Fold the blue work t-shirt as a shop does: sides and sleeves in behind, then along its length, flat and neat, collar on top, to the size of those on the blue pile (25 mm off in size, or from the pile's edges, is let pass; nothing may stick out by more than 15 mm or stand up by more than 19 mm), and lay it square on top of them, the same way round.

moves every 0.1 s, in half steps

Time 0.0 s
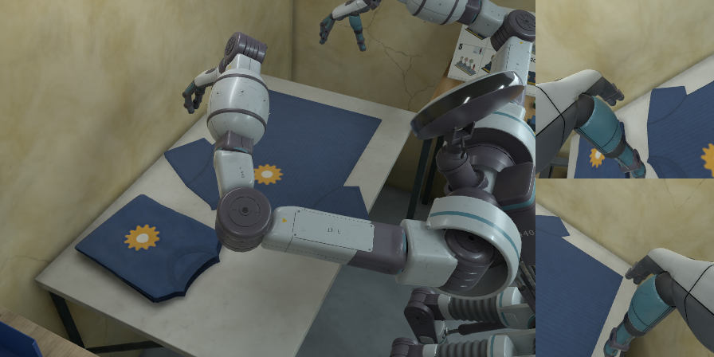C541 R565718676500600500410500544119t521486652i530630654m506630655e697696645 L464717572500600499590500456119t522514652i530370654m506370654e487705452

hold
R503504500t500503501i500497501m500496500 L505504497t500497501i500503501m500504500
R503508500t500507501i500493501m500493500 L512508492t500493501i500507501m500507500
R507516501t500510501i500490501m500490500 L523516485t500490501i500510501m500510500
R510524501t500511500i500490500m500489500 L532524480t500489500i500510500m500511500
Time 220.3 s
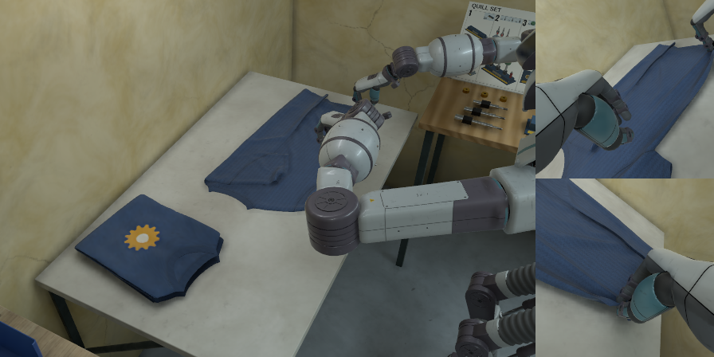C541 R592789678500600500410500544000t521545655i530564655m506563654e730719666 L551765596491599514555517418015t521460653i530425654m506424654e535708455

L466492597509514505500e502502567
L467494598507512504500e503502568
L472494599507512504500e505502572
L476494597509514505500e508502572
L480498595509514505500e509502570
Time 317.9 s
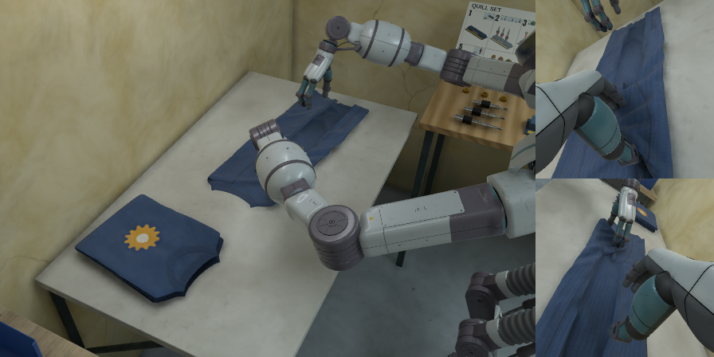C541 R544766662501600500428501430075t521510653i530606655m506605655e665734659 L509787589500600500486500401088t522495654i529388655m506385655e539725457

L500506500
L500510500t500502499
L500510500t500502499i500499500
L500508500
L500506500m500501500
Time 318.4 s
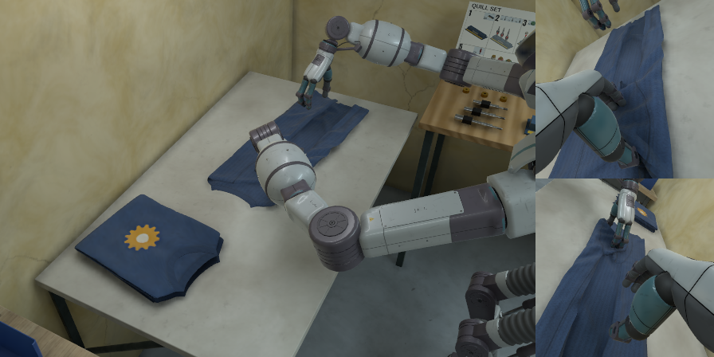C541 R544766662501600500428501430075t521510653i530606655m506605655e665734659 L509789589500600500486500401092t522498653i529387655m506385655e539726457

L500508500
L500508500
L500510500
hold
L500506500
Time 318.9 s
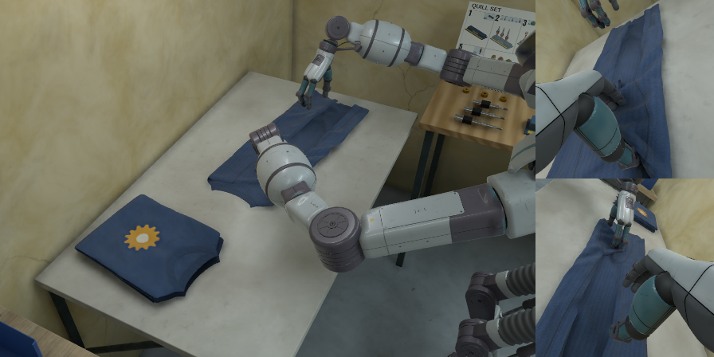C541 R544766662501600500428501430075t521510653i530606655m506605655e665734659 L509790589500600500486500401092t522499653i529387655m506385655e540727458

L500506500
L500508500
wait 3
L500502500
L500496500
L500488500
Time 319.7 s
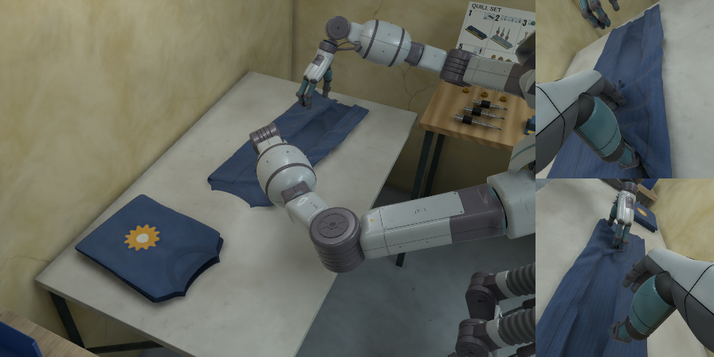C541 R544766662501600500428501430075t521510653i530606655m506605655e665734659 L509790589500600501486501401092t522499653i529387655m506385655e540727457

L500480500
L500470500
L497466500
L497462500
L497464500t500503500i500495500m500496500
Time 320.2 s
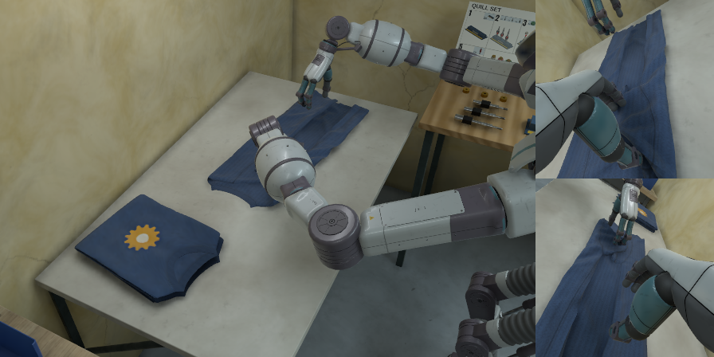C541 R544765662501600500428501430075t521510653i530606655m506605655e665734659 L509783589500600500486500401092t522499653i529387655m506386655e539724457

L499468502498498499500
L500482500
hold
L500500500
L500500500
L497498503500498500500t500496500i500504500m500504500
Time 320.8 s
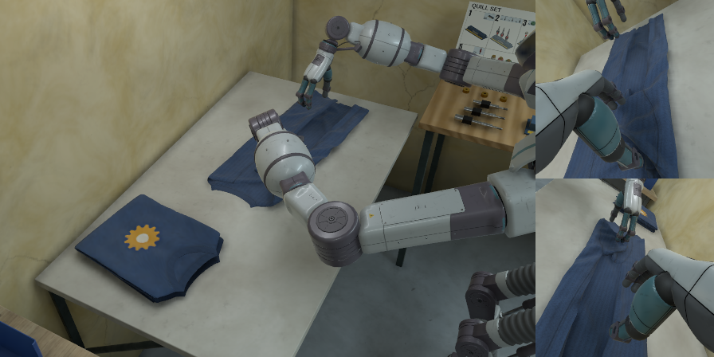C541 R544766662501600500428501430075t521510653i530606655m506605655e665734659 L509779589500600499487499401099t521502653i530382655m506382655e538722457

L493494505500494500500t500493500i500507500m500507500
L489490509500488500500t500490500i500510500m500510500
L485486511500482500500t500489500i500510500m500511500
L483486514500476500500t500489500i500511500m500511500
L480484517502472501500t500490500i500511500m500511500
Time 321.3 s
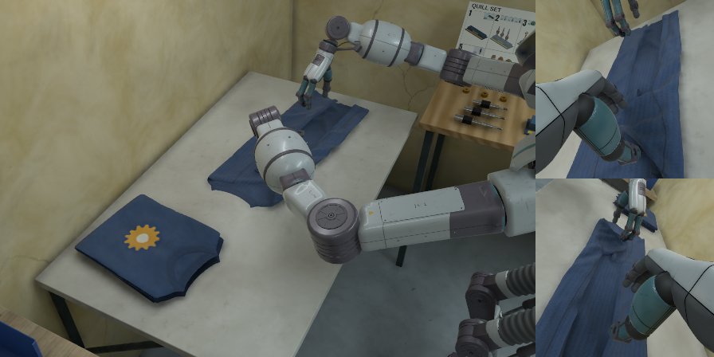C541 R544766662501600500428501430075t521510653i530606655m506605655e665734659 L506776592500600499499499400072t522489653i529396655m506396655e538721459

L480488520502470501500t500490500i500511500m500511500
L479490519502470501500t500491500i500510500m500506500
L480494517500470500500t500492500i500505500m500505500
L482494516502470501500t500498500i500504500m500504500e497486510
L484498516502470501500t500497500e497486510
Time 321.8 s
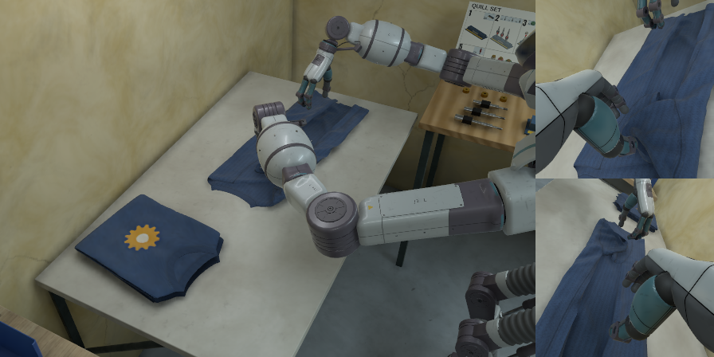C541 R544766662501600500428501430075t521510653i530606655m506605655e665734659 L501774596501600500525500403048t522476653i529408655m506407655e537718461

L486500514502470501500t500499500i500503500m500501500
L486506514500470500500t500501500i501500500m500501500
L486510514499470502500t500499500
L486516514499470502500i500499500
L490520512502470501500
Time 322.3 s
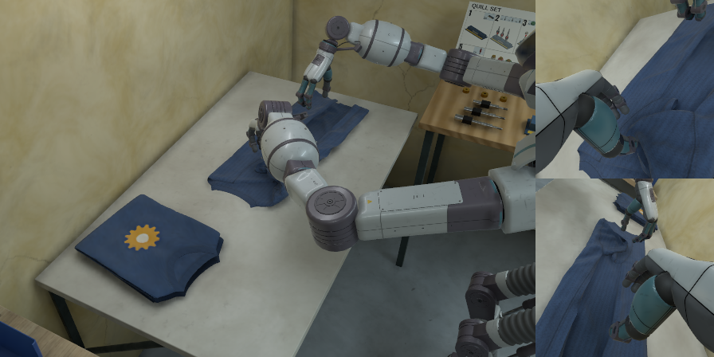C541 R544766662501600500428501430075t521510653i530606655m506605655e665734659 L497776600500600500549499413046t522476653i530409655m506409655e537718465

L491524508502472501500
L495530503500478500500
L499536502499486502500
L500540500e503512505
L500536500
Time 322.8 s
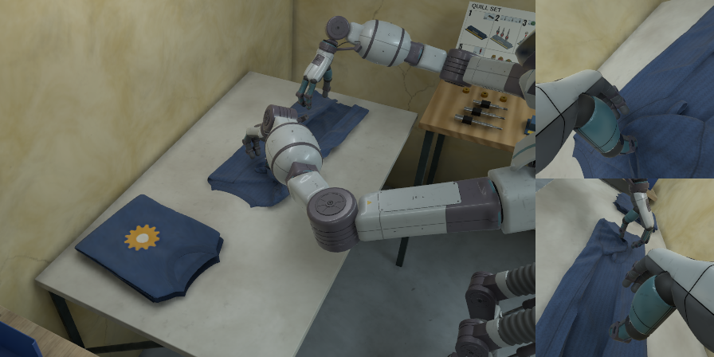C541 R544766662501600500428501430075t521510653i530606655m506605655e665734659 L496784601500600500563500422045t522475653i530409655m506409655e538722468

L500526500
L500518500
L500508500
hold
hold
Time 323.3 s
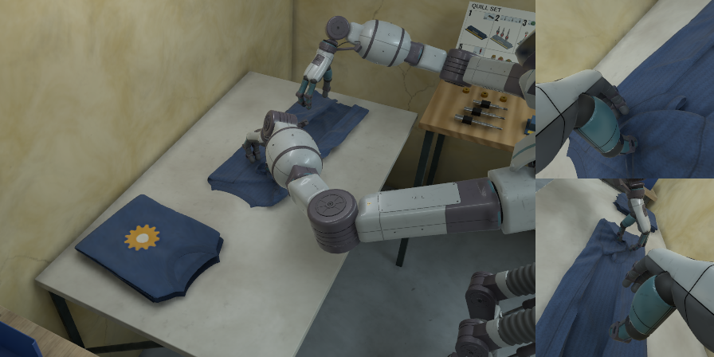C541 R544766662501600500428501430075t521510653i530606655m506605655e665734659 L496787601500600500563500422045t522475653i530409655m506409655e539723468

hold
Lt500497500i500503500m500503500
Lt500495500i500506500m500505500
Lt500495500m500505500
Lt500495500i500506500m500505500
Lt500495500i500506500m500505500
Lt500495500i500506500m500505500
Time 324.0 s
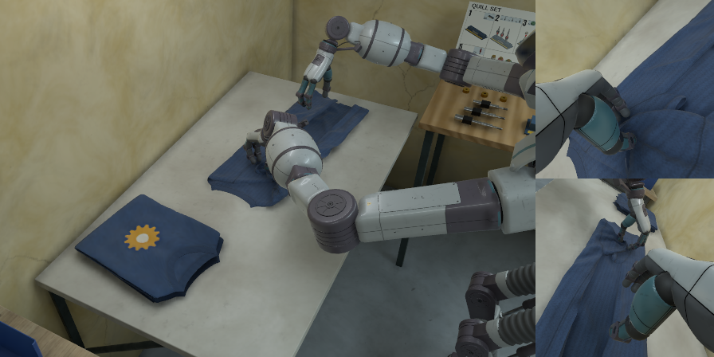C541 R544766662501600500428501430075t521510653i530606655m506605655e665734659 L496787601500600500563500422031t522469654i530418655m506416655e539723468

Lt499495500i500506500m500505500
Lt499495500i500506500m500505500
Lt500495500i500506500m500506500
Lt500495500i500506500m500506500
Lt500494500i500506500m500506500
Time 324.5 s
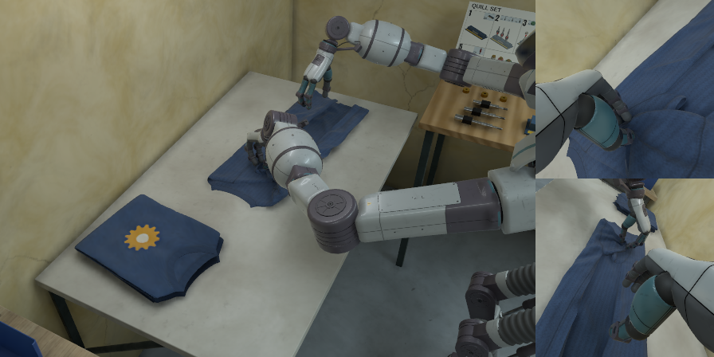C541 R544766662501600500428501430075t521510653i530606655m506605655e665734659 L496787601500600500563500422015t522461654i530427655m506425655e539723468

Lt500495500i500506500m500506500
Lt500494500i500506500m500506500
Lt500494500i500507500m500506500
Lt500494499i500507499m500506499
Lt500494500i500506499m500506500
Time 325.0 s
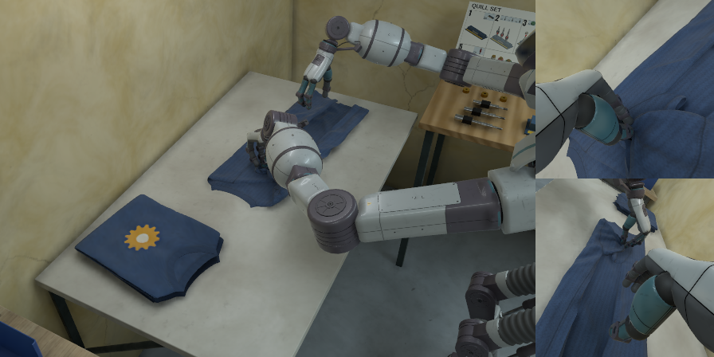C541 R544766662501600500428501430075t521510653i530606655m506605655e665734659 L496787601500600500563500422000t522454654i530435656m506434655e539723468

Lt500494500m500506500
Lt500496499i500505499m500500499
Lt501490497i500508497m500503498
Lt501487496i499510497m500504498
Lt502485496i499509497
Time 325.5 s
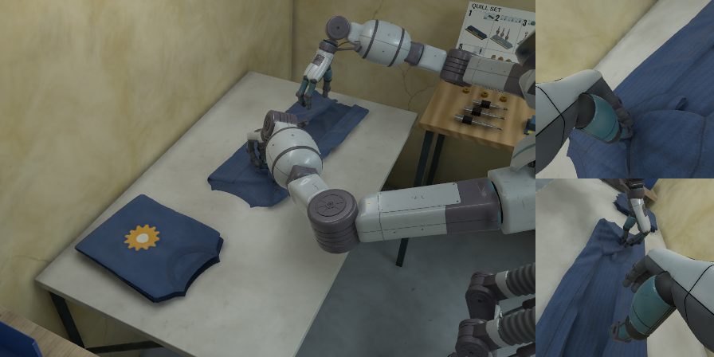C541 R544766662501600500428501430075t521510653i530606655m506605655e665734659 L496787601500600500563500422000t520454654i530439654m506438654e539723468

hold
hold
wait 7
L501492498500498500500
L503484497500496500500
L504472495500492500500
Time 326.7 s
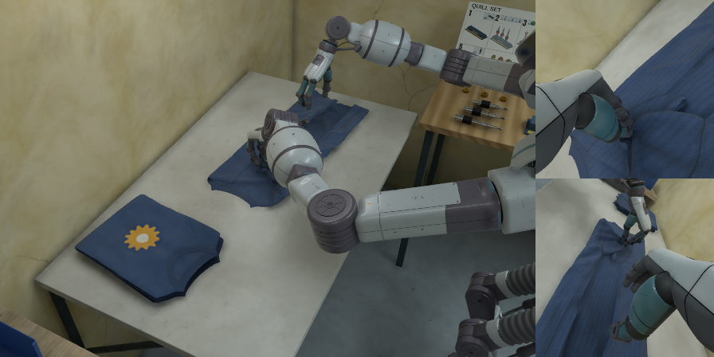C541 R544766662501600500428501430075t521510653i530606655m506605655e665734659 L496785600500600500564500423000t520453654i530438655m505438655e539723468

L507464495500490500500
L511454493500488500500
L513450490500488500500e493474489
L516450487500486500500
L516454484498486499500
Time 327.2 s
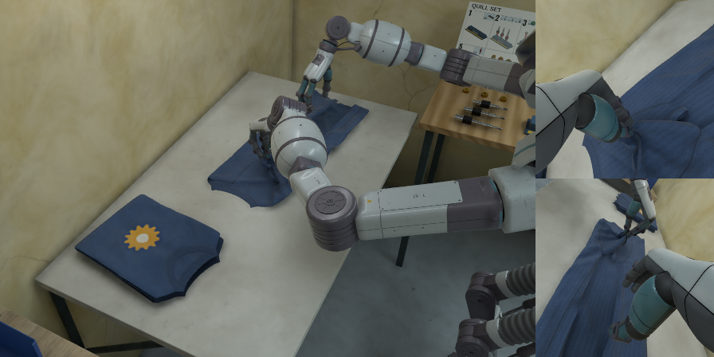C541 R544765662501600500428501430075t521510653i530606655m506605655e665734659 L499774598499600500572501431000t520453654i530438655m505438655e537718465

L520458485498488499500
L521458484500492500500
L525460482
L528460479e494478476
L533460476
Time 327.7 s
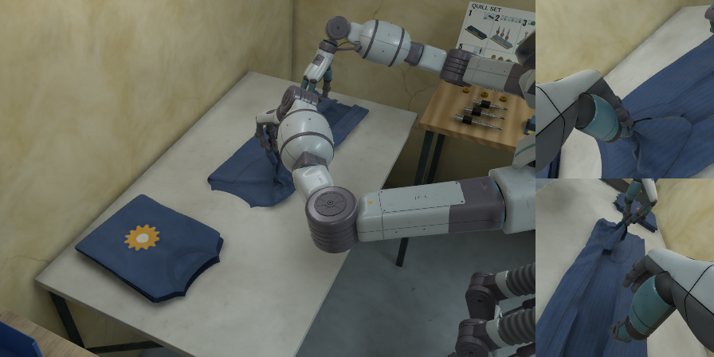C541 R544766662501600500428501430075t521510653i530606655m506605655e665734659 L505764593499600500575501434000t520453654i530438655m505438655e536714460

L536460476
L540462474
L540466474
L542474472
L540480471e499486473
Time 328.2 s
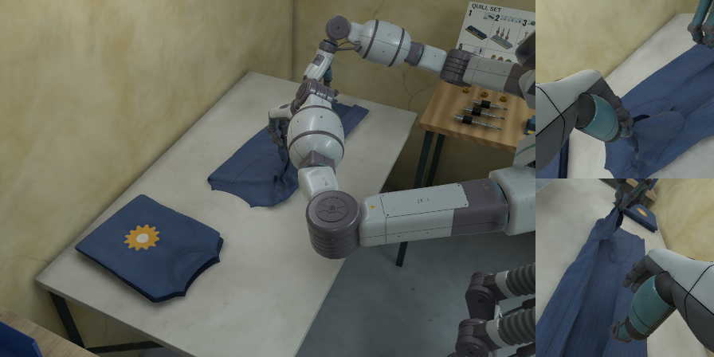C541 R544766662501600500428500430075t521510653i530606655m506605655e665734659 L515755587499600500575501434000t520453654i530438655m505438655e536711453

L542486472
L542492472
L540500471
L540506471
L540510468
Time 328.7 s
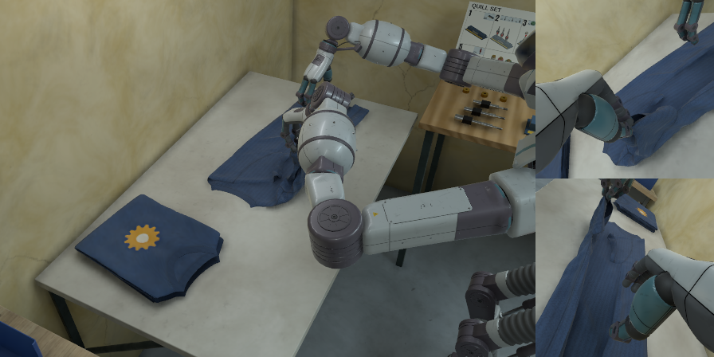C541 R544766662501600500428501430075t521510653i530606655m506605655e665734659 L525755579499600500575501434000t520453654i530438655m505438655e536710446

L543516468e504504470
L541520467498500499500e505504473
L541522467e505506473
L540524468
L539524470
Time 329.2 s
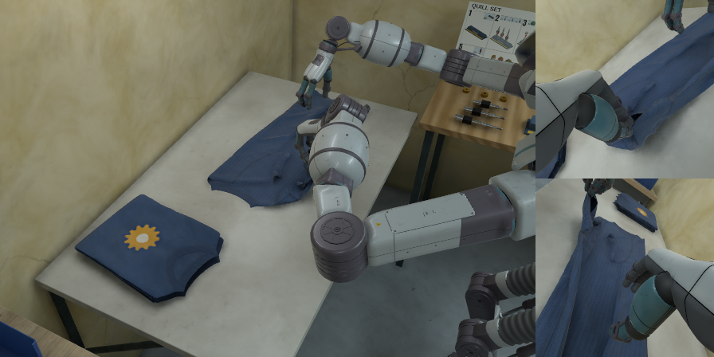C541 R544766662501600500428501430075t521510653i530606655m506605655e665734659 L536760571499600500575500434000t520453654i530438655m505438655e537712439

L536526473
L536528473
L535528474
L532530475e508514478
L532536477e507510482
